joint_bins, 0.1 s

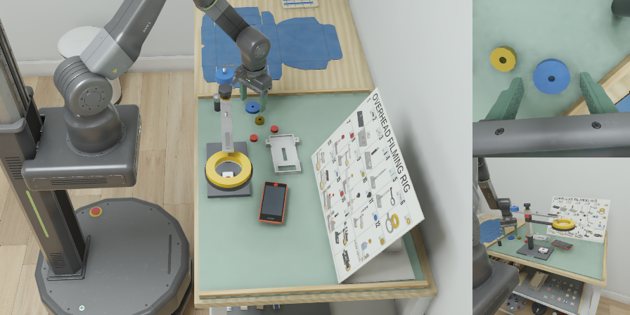R joints -31 56 90 0 35 -14, 513 200 39, 0 0 -100, -71 70 0, 69. Torso joints 483. Base. Camera 411 -1125 1285, 2 66 -75, 100 -4 -1

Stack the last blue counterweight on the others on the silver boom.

128 130 128 128 126 128 159 128 128 128 128
